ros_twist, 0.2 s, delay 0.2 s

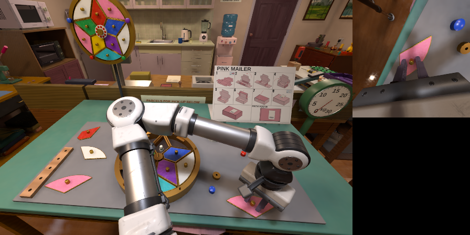R 482 -210 887, 0 0 -100, 72 69 0, 24. Base. Head 4 35. Camera 258 6 1342, 82 6 -57, 7 -100 0

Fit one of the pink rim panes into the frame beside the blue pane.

twist: {linear: {x: 0.000, y: 0.000, z: 0.000}, angular: {x: 0.00, y: 0.00, z: 0.00}}
gripper: {position: 0.000}
cmd_vel: {linear: {x: 0.000, y: 0.000}, angular: {z: 0.00}}
head: {pan: 0.00, tilt: 0.00}
